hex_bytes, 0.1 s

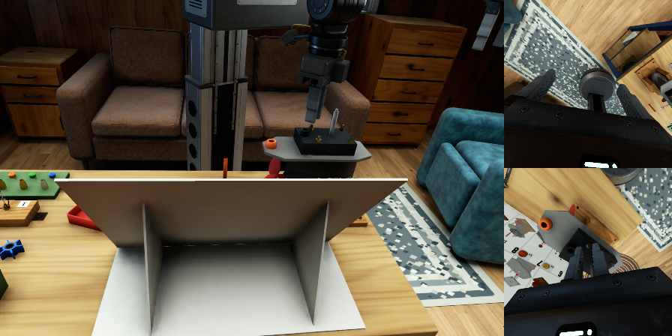R 146 253 617, 0 100 0, 51 0 86, 17. L 565 116 796, 0 100 0, -80 0 -61, 110. Base. Camera 484, 4 54 84, 100 -8 0

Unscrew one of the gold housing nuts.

7FF80082D80580C79ED87800800800800800800000800800800
